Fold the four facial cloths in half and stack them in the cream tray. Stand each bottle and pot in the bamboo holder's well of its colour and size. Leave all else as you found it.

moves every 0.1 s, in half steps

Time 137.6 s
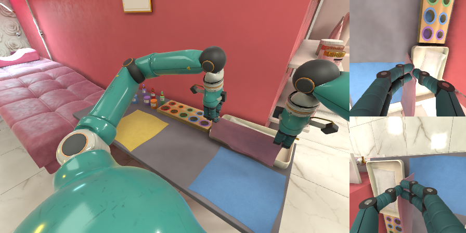C533 R576585339516596523441528424000t500482643i512493644m488491642e601552264 L531585372517596521559473576000t500519645i512503645m488503645e457546395

R516524518 L517526521
R517524521 L518526523
R519524521 L517526525
R518524523 L517524525
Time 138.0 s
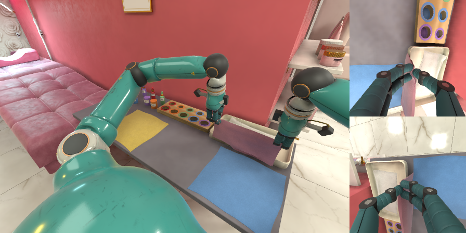C533 R579590343517596523441528424000t500482643i512493644m488491642e601554266 L534590376517596521559473576000t500519645i512503645m488503645e458549396

R517520525503500499500 L518522523503500499500
R519520526 L519520526
R522518525 L521516527
R521514527 L521514527
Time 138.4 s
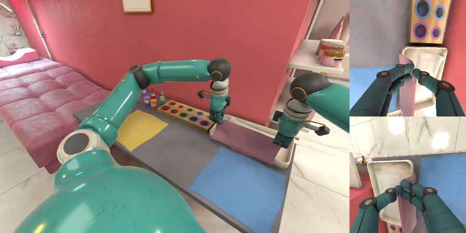C533 R584594349517596523441529424000t500482643i512493644m488491642e602557268 L539594382517596522559472576000t500519645i512503645m488503645e460552396

R521512527 L518514528
R520512529e499504513 L520514529
R520514529e498504514 L521514527
R521514527e499506513 L521514527501500498500
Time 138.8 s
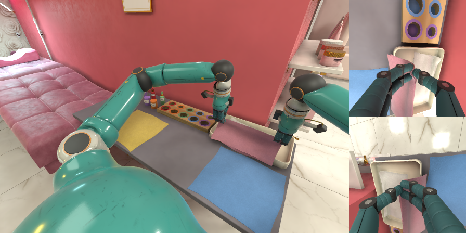C533 R588597355517596524441529424000t500482643i512493644m488491642e601558272 L543597388517596522559473576000t500519645i512503645m488503645e462555396

R521516527e498506514 L520516529
R519516526501500498500 L518516528503500499500
R519516526 L517518525
R519516526503500499500 L520518524
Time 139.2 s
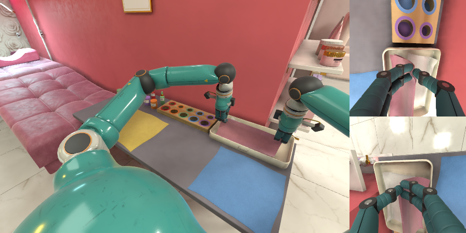C533 R592600360517596524441529424000t500482643i512493644m488491642e601560276 L547601393517596522559472576000t500519645i512503645m488503645e465557396

R517518525 L520518524
R518520523 L517520525
R518522523 L515522524
R516522523 L516522523
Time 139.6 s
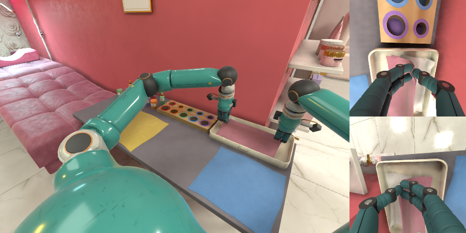C533 R597605366518595524442530425000t500482643i512493644m488491642e600562279 L552606399518596522559471576000t500519645i512503645m488503645e467560396

R516522523 L516520523
R517522521 L515522520503500499500
R515522520 L515522520
R513522519503500499500 L515522520
